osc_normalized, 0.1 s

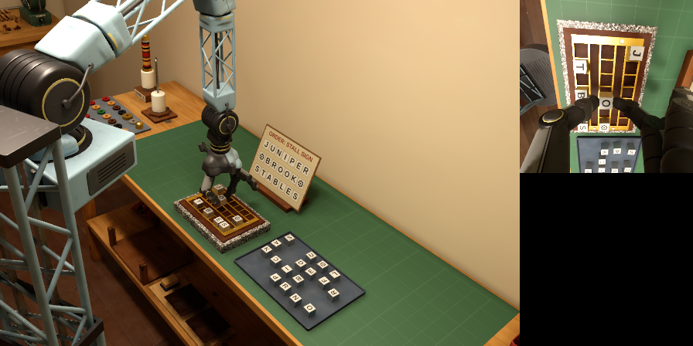R 598 -87 97, 4 -1 -100, 91 -41 4, 20, tips 0 -24 176, 30 114 166, 0 20 178, -30 111 167. Camera -579 -743 1094, 76 34 -56, 44 -90 5

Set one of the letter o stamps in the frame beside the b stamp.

[0.002, 0.003, -0.018, -0.005, -0.005, -0.001, 0.93, 0.000, 0.000, 0.000, 0.000, 0.000, 0.000, 0.000, 0.000, 0.000, 0.000, 0.000, 0.000]
